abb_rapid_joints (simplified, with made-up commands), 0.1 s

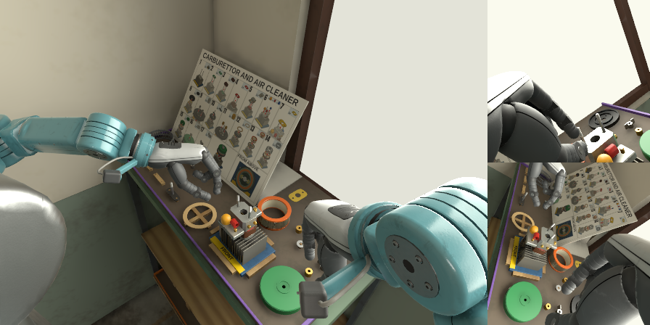R joints 130 72 -71 123 112 -85 19, 403 -243 265, 0 0 -100, 76 66 0, 15, tips 15 26 124, 15 68 125, 6 43 74. L joints 96 44 -71 124 62 -45 56, 499 -1 184, 9 -55 -83, -73 53 -43, 0, tips 16 -36 122, 16 -57 123, 6 -44 73. Torso joints 197. Base. Camera 161 -267 620, 66 38 -64, 53 -85 4
T_ROB_R: MoveAbsJ [129.9,71.6,-71.2,122.9,112.2,-85.3,18.6], v10, fine, tool0;
T_ROB_R: g_MoveTo 14.9;
T_ROB_R: Set_thumb [15.0,25.7,123.9];
T_ROB_R: Set_index [15.4,68.1,125.0];
T_ROB_R: Set_middle [6.2,43.2,73.8];
T_ROB_L: MoveAbsJ [96.0,43.9,-70.6,123.8,62.3,-44.7,56.0], v10, fine, tool0;
T_ROB_L: g_MoveTo 0.0;
T_ROB_L: Set_thumb [15.8,-35.7,122.4];
T_ROB_L: Set_index [16.3,-57.0,123.1];
T_ROB_L: Set_middle [6.5,-43.6,73.2];
Set_torso [196.6];
Set_base [0.0,0.0,0.0];

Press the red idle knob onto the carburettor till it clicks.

T_ROB_R: g_MoveTo 15.0;
T_ROB_R: Set_thumb [15.7,26.0,123.9];
T_ROB_R: Set_index [15.3,68.2,124.9];
T_ROB_R: Set_middle [6.4,43.6,73.9];
T_ROB_L: MoveAbsJ [84.6,39.2,-68.5,128.1,39.9,-47.1,76.7], v500, fine, tool0;
T_ROB_L: g_MoveTo 8.6;
T_ROB_L: Set_thumb [15.5,-29.6,124.2];
T_ROB_L: Set_index [15.6,-63.6,125.2];
T_ROB_L: Set_middle [6.4,-43.6,74.7];
